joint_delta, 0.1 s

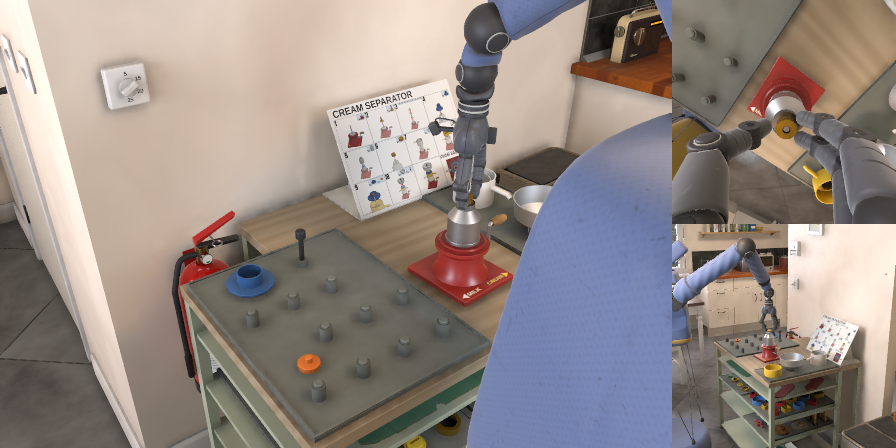R joints 132 27 -141 116 -49 22 -146, 703 -181 216, 0 0 -100, 71 -70 0, 30, tips 0 -27 176, 15 25 178, -15 25 178. Torso joints 663. Base. Camera -289 521 849, 80 -33 -51, -39 -92 -3

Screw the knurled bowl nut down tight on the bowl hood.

R501500497500502500376492t500503500i500497500m500497500 T501
